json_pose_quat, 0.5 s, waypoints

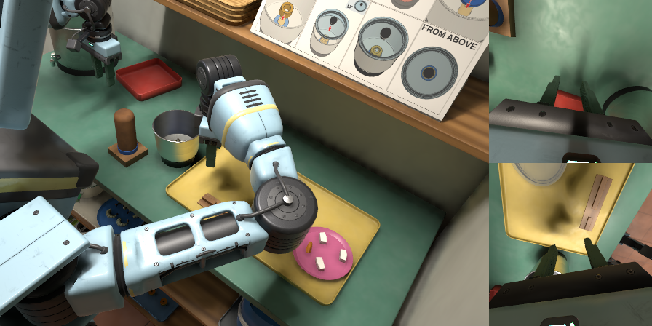R 525 -156 862, 1 0 -100, -86 -51 -1, 52. L 539 257 847, 0 0 -100, 0 100 0, 40. Base. Camera 9 -576 1505, 59 38 -71, 63 -77 12
{"right": {"position": [0.525, -0.156, 0.862], "rotation": [0.001, -0.870, 0.493, -0.006], "gripper": 0.052}, "left": {"position": [0.539, 0.257, 0.847], "rotation": [0.000, 0.001, 1.000, 0.001], "gripper": 0.040}, "base": [0.000, 0.000, 0.000]}

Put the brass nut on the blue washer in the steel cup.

{"right": {"position": [0.501, -0.346, 0.815], "rotation": [0.000, -0.943, 0.334, -0.005]}, "left": {"position": [0.539, 0.256, 0.847]}}
